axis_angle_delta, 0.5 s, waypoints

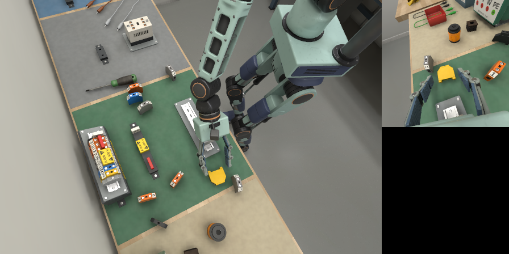R 364 435 57, -17 64 -75, 97 26 0, 74. Base. Camera 533 599 803, -12 -38 -92, -99 9 9

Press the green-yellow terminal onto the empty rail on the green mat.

position: -0.4 1.4 -2.8; rotation: 0.34 -0.33 -0.88 0.2
